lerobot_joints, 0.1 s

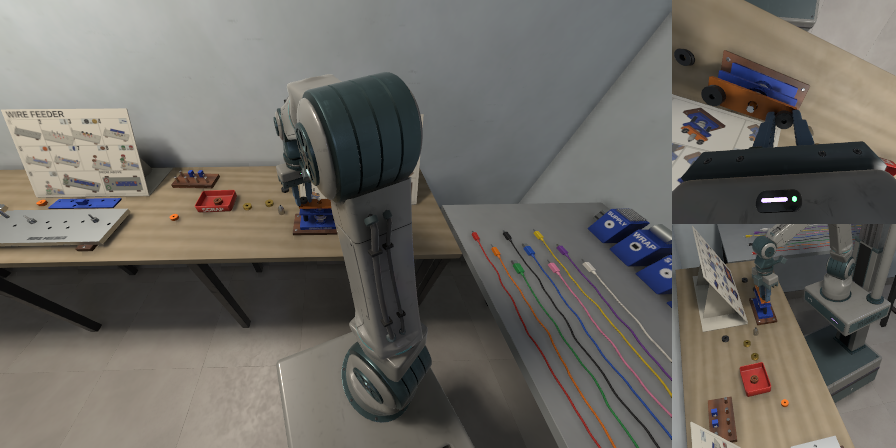R joints -23 14 -21 102 6 65 172, 515 45 115, 0 0 -100, -15 99 0, 24. Torso joints 345. Camera -1 124 556, 64 -23 -73, -33 -94 0
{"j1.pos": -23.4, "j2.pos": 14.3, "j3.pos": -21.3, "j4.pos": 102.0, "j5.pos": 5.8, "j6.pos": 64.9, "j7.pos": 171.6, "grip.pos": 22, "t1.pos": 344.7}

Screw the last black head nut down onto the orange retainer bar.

{"j1.pos": -25.9, "j2.pos": 14.5, "j3.pos": -24.2, "j4.pos": 102.0, "j5.pos": 6.6, "j6.pos": 65.0, "j7.pos": 172.4, "grip.pos": 0, "t1.pos": 345.1}
